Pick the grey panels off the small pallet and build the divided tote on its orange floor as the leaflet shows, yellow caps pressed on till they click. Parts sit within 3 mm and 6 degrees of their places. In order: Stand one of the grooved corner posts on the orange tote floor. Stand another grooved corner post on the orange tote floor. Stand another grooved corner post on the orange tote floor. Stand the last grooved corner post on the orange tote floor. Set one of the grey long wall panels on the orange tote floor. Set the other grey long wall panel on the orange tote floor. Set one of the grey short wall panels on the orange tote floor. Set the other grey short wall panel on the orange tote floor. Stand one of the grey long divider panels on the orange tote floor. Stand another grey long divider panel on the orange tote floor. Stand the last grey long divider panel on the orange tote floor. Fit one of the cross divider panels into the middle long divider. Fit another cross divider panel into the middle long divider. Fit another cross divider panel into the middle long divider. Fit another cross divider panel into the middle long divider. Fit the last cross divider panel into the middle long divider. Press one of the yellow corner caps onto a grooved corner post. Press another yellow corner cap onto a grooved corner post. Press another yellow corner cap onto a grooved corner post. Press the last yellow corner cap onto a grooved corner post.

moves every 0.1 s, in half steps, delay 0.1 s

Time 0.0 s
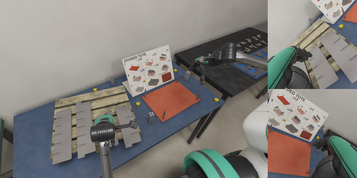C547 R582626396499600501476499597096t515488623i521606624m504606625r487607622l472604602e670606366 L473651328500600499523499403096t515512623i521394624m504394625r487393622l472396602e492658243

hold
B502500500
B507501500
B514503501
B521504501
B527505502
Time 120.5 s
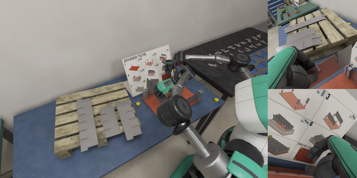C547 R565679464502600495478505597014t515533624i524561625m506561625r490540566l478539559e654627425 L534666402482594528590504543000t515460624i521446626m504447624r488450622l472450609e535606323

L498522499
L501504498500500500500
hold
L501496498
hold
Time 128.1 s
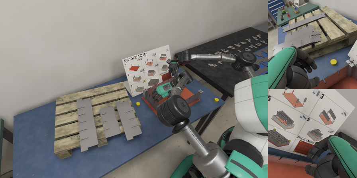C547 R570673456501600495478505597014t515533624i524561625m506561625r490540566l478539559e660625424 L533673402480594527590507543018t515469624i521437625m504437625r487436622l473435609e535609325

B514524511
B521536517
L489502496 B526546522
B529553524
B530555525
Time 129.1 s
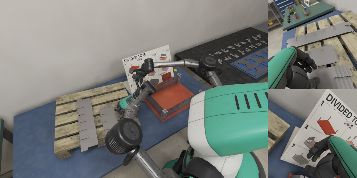C547 R507673433503600496466505594014t515533624i524561625m506561625r490540566l478539559e601625414 L477673375477594524584507554018t515469624i521437625m504437625r487436622l473435609e490609300

hold
hold
hold
hold
hold
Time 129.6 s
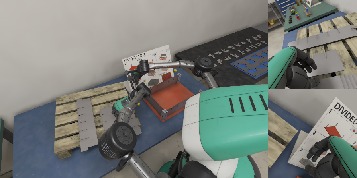C547 R502673431502600496465505594014t515533624i524561625m506561625r490540566l478539559e596625412 L473672373476594524583507555018t515469624i521437625m504437625r487436622l473435609e486609297

hold
hold
L502498497501500498500l500499500
L491498479505504487500t500505500i500496500m500496500r500496500l500495500
L478498461511506472500
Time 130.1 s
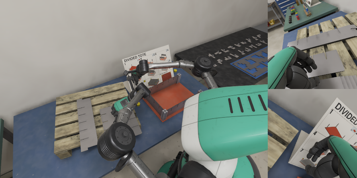C547 R502673431502600496465505594014t515533624i524561625m506561625r490540566l478539559e595625412 L473672372477594524583507555018t515469624i521437625m504437625r487436622l473434609e485609297

L472496448515508465500
L473498446513508464500
L476498448513510464500m500499500e455516404
R496500495 L477498451513510464500e463518402
R470498467 L475498450515508465500
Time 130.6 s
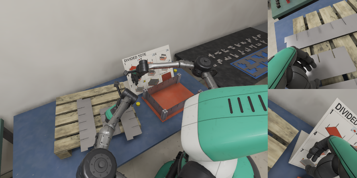C547 R501673430502600496465505593014t515533624i524561625m506561625r490540566l478539559e595625412 L468673361506593535585477548027t515474624i521433625m504432625r487432622l473430609e472611275

R437494436 L474500449513508464500
R420492417 L472498448513510464500
R417492415500502500500 L474500449513510464500
R420492417 L477500451515508465500
R422494418 L477502451512508466500
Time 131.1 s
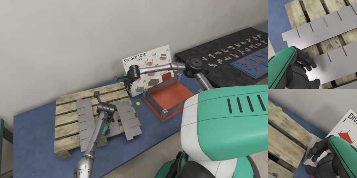C547 R487672416502600496465505594014t515533624i524561625m506561625r490540566l478539559e580623408 L463672348537581545576445536027t515474624i521433625m504432625r487432622l473430609e466619252

R422494418 L475502450512510466500e502530439
R420494417 L476500452514508467500
R422494418502502501500 L485500469510504478500
R426498423
R441508438
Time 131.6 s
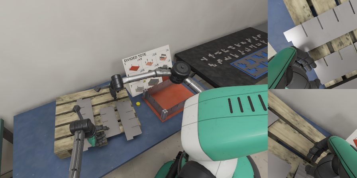C547 R466671395503600496466505594014t515533624i524561625m506561625r490540566l478539559e557622394 L458672337560562551559423524027t515474624i521433625m504432625r487432622l473430609e466627237

R458524456499500502500
R475540475
R487546486
R496532495
hold
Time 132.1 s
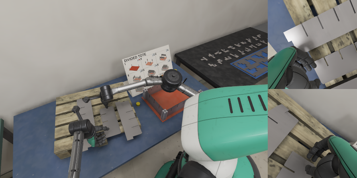C547 R456678384502600495467505594014t515533624i524561625m506561625r490540566l478539559e546626384 L458672337561562550559423524027t515474624i521433625m504432625r487432622l473430609e466627237

hold
R501498498
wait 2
R500500500 L500500500
R498500499
hold
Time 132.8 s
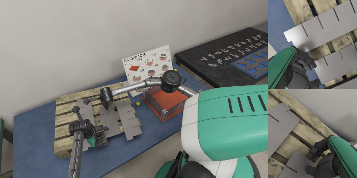C547 R455679384502600495467505594014t515533624i524561625m506561625r490540566l478539559e546627384 L458672337561562550559423524027t515474624i521433625m504432625r487432622l473430609e466627237

hold
hold
R497520514 L496502482505504487500
R492538527 L492506466511508472500
R492536523 L488510457515508465500
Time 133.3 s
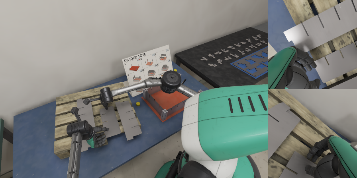C547 R455682386502600495467505594014t515533624i524561625m506561625r490540566l478539559e546628384 L458672335565557551555419521027t515474624i521433625m504432625r487432622l473430609e466628236

R497518505 L489512457514508467500
R504504489 L492510457514510467500
R510506478 L494510458512510466500
R512504466 L492512461512508466500
R516504454t500496501 L493516464513508468500
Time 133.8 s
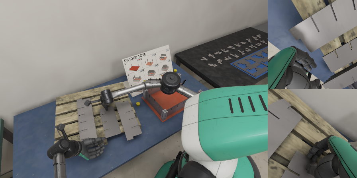C547 R455685385501600495467505594011t515536624i524561625m506562625r490540566l478539559e546630384 L457674324582528550529404507027t515474624i521433625m504432625r487432622l473430609e467636228

R518504446 L496522470511508472500
R520504443t500495501m500499500 L499526477509508475500
R520504443 L502534485507506479500
R520504443t500494501 L503542495507504483500e497514510
R520504443 L507554508504502489500e492514518
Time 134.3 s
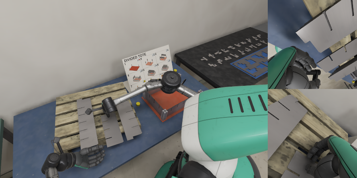C547 R459685372501600496467505594012t515534624i524561625m506561625r490540566l478539559e546628384 L456680317588504547507400497027t515474624i521433625m504432625r487432622l473430609e468641228

R520504443498500499500t500494501 L510556519503502495500
R522504444t500495501 L507542516
R520504443 L503514506500500500500
R522506444
R521506445499500497500
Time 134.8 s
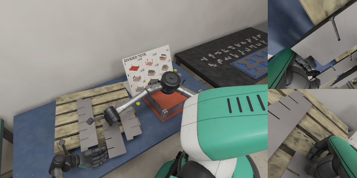C547 R464685358501600495467505594015t515532624i524561625m506561625r490540566l478539559e545628382 L458690320589500546503400495027t515474624i521433625m504432625r487432622l473430609e466644231

R513506464
R506506485t500497501
Rt500499501
hold
R501506498t500499501 L502500501t500497500i500503500m500503500r500503500l500503500
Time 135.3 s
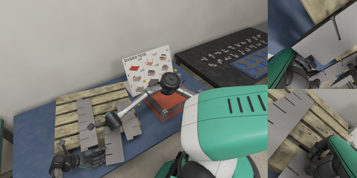C547 R466685352502600494467506594015t515531625i524562625m506561625r490540566l478539559e543627380 L458690320589501546503400495027t515474624i521433625m504432625r487432622l473430609e466644231

Rt500499501 L512500507t501497500i500502500m500501500r500504500l500504500
Rt500499501 L525500512t501493499i500504499m500502500
Rt500499500 L534500517501502503500t500501500i500501500m501500500
Rt500499500 L532500516t500497500i500502500m500501500
L519500511t500500501i500500501m500502500
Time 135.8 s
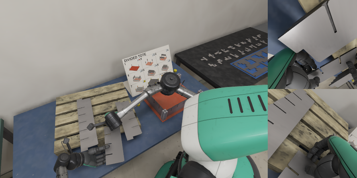C547 R466685352502600494467506594015t515532625i524561625m506561625r490540566l478539559e543627380 L463690322589501545504400495021t515470624i521436625m504434625r487436622l473434609e467644230

L507500504t500498500i500501500m500501500
Rt499500500 Lt500501500i499500500m500502500
Rt499500500 Lt500497500i500504500m500503500r500503500l500503500
Rt500500499 Lt500496500i500505500m500505500r500505500l500505500
Lt500495500i500506500m500505500r500505500l500505500
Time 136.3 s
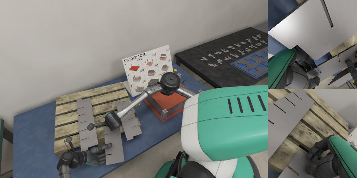C547 R466685352502600494467506594014t515532625i524561625m506561625r490540566l478539559e543627380 L465690323589501545504400495015t515468624i521439626m504437625r487438622l473435609e467644230

Lt500496500i500506500m500505500r500505500l500506500
Rt500501500i500499500 Lt500496500i500506500m500505500r500505500l500506500
Lt500496500i500507500m500505500r500505500l500506500
Rt501505499i499497499m500498499r500500499 Lt500499500m500505500r501505500l500505500
Rt501509497i499495498m500496498r500500497l501500497 Lt500499499i500503499m500501500r501505500l500504500
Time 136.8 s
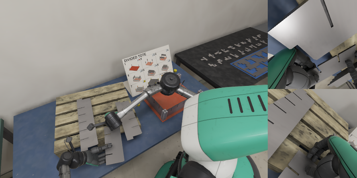C547 R466685352502600494467506594015t515531624i524561626m506561625r490540566l478539559e543627380 L465690323589501545504400495002t515463625i521447626m504446625r487446622l473445610e467644230

Rt501510497 Lt500494498i500504498m500500499r500506500l500505500
Rm500496499r500500497 Lt501489497i499506498m500500499r500504500
Ri500497499r500500497l501500498 Lt501488496m500501499r500502499
Rr500500497l500500498 Li499506498r501503498
Rt499491503i500504502m500504501r500500502l500499502
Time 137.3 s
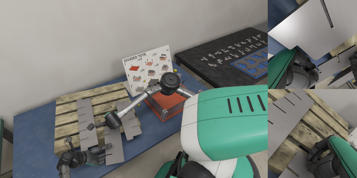C547 R466685352502600494467506594001t516541621i523558624m507558624r490540562l479539556e543627380 L465690323589501545504400495000t515462624i521448626m504447624r487450622l473450610e467644230

Rt499491503i500505502m500505501 Lt501490497
Rt499491503 Lr500502499
R501498498t500490502i501507501m500503500r500500502l500500502
R500460504t500488502i501506500m500502500
R500420512t500493502i501500500m500499500 L500496500
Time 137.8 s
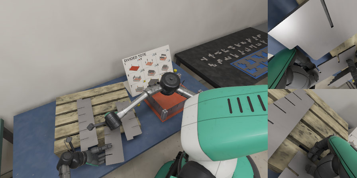C547 R466685352502600494467506594018t515531624i524565626m507563625r491540565l479538559e543627380 L465690323589501545504400495000t515462624i521448626m504447624r487450622l473450610e467644230

R503400524t500502500i500496500r499501501 L497474498
R508412539t500505499 L494450499
R518438567t500505499 L492440507500498504500
R525462591 L492442514500496509500
R530476606 L493452528499494518500e499470506
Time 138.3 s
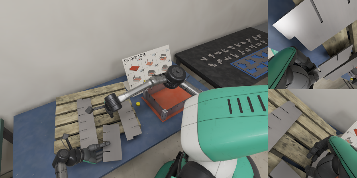C547 R468665363502600494467506594015t515532624i524562626m507562625r490540566l479539559e549619383 L463681324589503546506400495000t515462624i521447626m504447624r487451622l473450610e467642229

R531478609 L497458542497492526500i500508497e498472508
R533478610e559492551 L500464550496490532500e496470516
R533482610 L500472553495488534500
R531474609 L499468555494486536500
R531480609 L505474553494486536500
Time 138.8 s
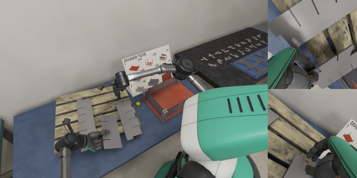C547 R476659391502600494467506594014t515532624i524562626m507562625r490540566l479539559e563617397 L462672336581526553531405500000t516462624i522447626m504447624r487451622l473450610e466635232

R531478609 L506472551494488536500
R533478610 L506474551492488535500
R533478610 L505476549491486534500
R531480609 L508478548490486535500
R531480609 L510478544490488535500
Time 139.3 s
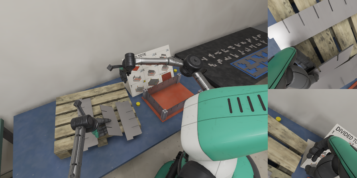C547 R485653419503600494467506594014t515532624i524562626m507562625r490540566l479539559e576618405 L462666349562553558558419512000t516462624i522447626m504447624r487451622l473450610e465627241

R531480602 L511480543488488534500
R520486566 L513482539489486533500e510452556
L513482539489486533500e515450556
L513484535486486533500
L514488533484488532500
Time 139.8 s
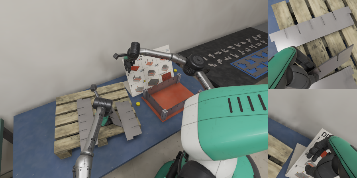C547 R490650437503600495467506594014t515532624i524562626m507562625r490540566l479539559e580618407 L464662360536574556577442527000t516462624i522447626m504447624r487451622l473450610e467615254

L517490535484488532500
L518492533484488532500
L519494531483486531500
L518494529483486531500
L518498529481488531500
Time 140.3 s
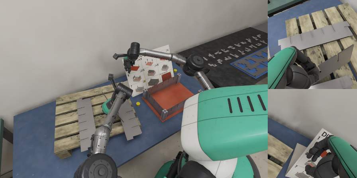C547 R489650436503600495467506594014t515532624i524562626m507562625r490540566l479539559e580618407 L467661368507589546585471544000t516462624i522447626m504447624r487451622l473450610e474606272

L518498529481488531500e550478578
L519500527481488531500
L520498525482488529500
L514500517489492517500
hold
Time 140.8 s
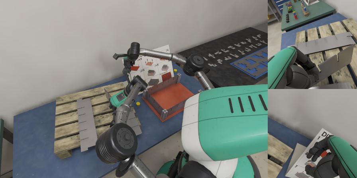C547 R490650436502600495467506594014t515532624i524562626m507562625r490540566l479539559e580618407 L471660375479593529583501555000t516462624i522447626m504447624r487451622l473450610e487602292

hold
hold
L501498498499500502500
hold
hold
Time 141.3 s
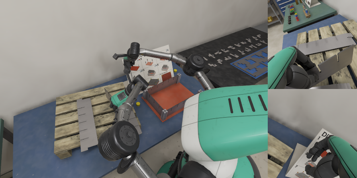C547 R489650436502600495467506594014t515532624i524562626m507562625r490540566l479539559e580618407 L471660375478593528583503556000t516462624i522447626m504447624r487451622l473450610e488602294

R502498501
hold
hold
Lt500491497i499509497r501502499
hold
hold
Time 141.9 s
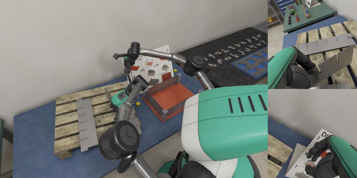C547 R490650436502600495467506594014t515532624i524562626m507562625r490540566l479539559e580618407 L471660375478593528583503556000t516462624i522447626m504447624r487451622l473450610e489602295

B498496500
B496491499
B494485498
B492481497
R503500502 B490475496
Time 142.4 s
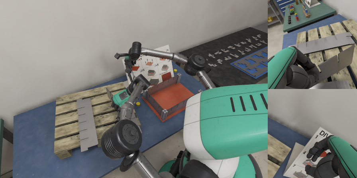C547 R493650438503600495468506594014t515532624i524562626m507562625r490540566l479539559e584618408 L473661377478593528583502555000t515462624i522448626m504447624r488451622l473450610e492602297

B488471496
B486467495
B484463495
B482459494
B480456494
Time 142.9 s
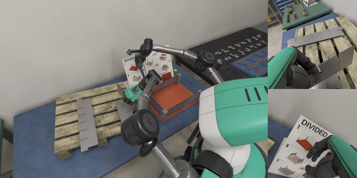C547 R510650448503600495469506595014t515532624i524562626m507562625r490540566l479539559e601618417 L490661387479593529584503554000t515462624i522448626m504447624r488451622l473450610e507602306

B479453493
B479450493
B478448492
B477447492
B476445492
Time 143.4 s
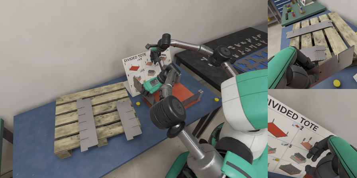C547 R538650462502600495471506596014t515532624i524562626m507562625r490540566l479539559e627618429 L516661402479593529585503552000t515462624i522448626m504447624r488451622l473450610e531602321

B476445492
B476445492
B476445492
B476445492
B477447492
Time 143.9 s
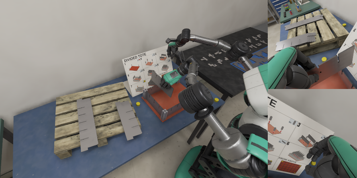C547 R570650478502600495474506596014t515532624i524562626m507562625r490540566l479539559e659618442 L547660418480593530587503550000t515462624i522448626m504447624r488451622l473450610e559602337

B478449492
B479451493
B480453493
B481456494
B483460494
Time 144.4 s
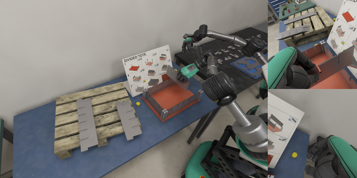C547 R601650492502600495477506597014t515532624i524562626m507562625r490540566l479539559e688618453 L576660433481593530588503547000t515462624i522448626m504447624r488451622l473450610e586602351

B484464495
B486468495
B488472496
B490477496
B492481497
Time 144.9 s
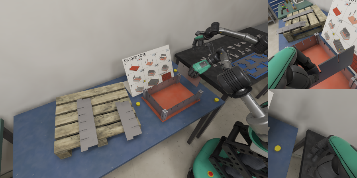C547 R622650501502600495479506598014t515532624i524562626m507562625r490540566l479539559e709618461 L596660442481593531589503546000t515462624i522448626m504447624r488451622l473450610e604602360

B494486498
B497492499
hold
hold
hold
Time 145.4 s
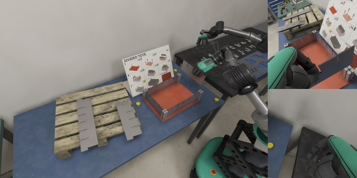C547 R630650504502600495479506598014t515532624i524562626m507562625r490540566l479539559e716618463 L603660445481593531589503545000t515462624i522448626m504447624r488451622l473450610e611602363

hold
hold
L505516498497500501500
L505536496496500500500
L507548495494498499500
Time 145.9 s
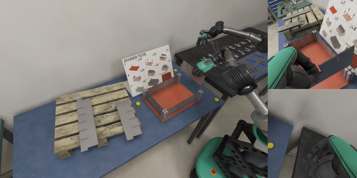C547 R629650504502600495479506598014t515532624i524562626m507562625r490540566l479539559e716618463 L603661445482594530589503545000t515462624i522448626m504447624r488451622l473450610e610602364

L507542495496498500500t501490497r500501500
L506526497
hold
L501498498500500500500
hold
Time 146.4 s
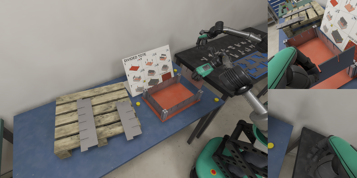C547 R629650504502600495479506598014t515532624i524562626m507562625r490540566l479539559e715618463 L604670444481595527589505546000t516462624i522448626m504447624r488450622l473450610e610606366

hold
L500498500r500503499
hold
L502496501
hold
